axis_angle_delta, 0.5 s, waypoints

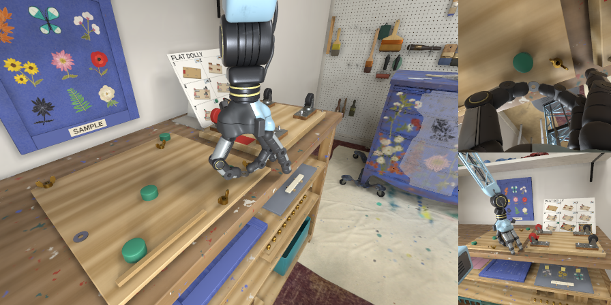R 529 -81 32, 1 0 -100, -60 -80 0, 16, tips 0 -23 158, 30 103 172, 0 17 160, -30 101 174. Base. Camera 357 304 321, 42 -77 -48, -89 -46 -4

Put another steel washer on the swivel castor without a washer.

position: 1.5 -2.4 8.1; rotation: 0.17 0.81 0.56 0.1; gripper: 0.1; thumb: 0.0 0.3 -0.1; index: 0.0 -0.2 0.1; middle: 0.0 -0.4 -0.2; ring: 0.0 0.0 0.0
base: 0.0 0.0 0.0
